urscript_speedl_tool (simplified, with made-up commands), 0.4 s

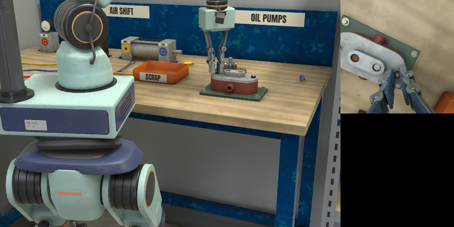R 132 408 1441, 0 100 0, -96 0 -29, 12. Camera 487, -1 36 93, 100 2 0

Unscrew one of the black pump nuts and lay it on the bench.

speedl(in_tool([0.000, 0.001, -0.002, 0.00, -0.01, -2.17]), a=5)
rq_move(255)
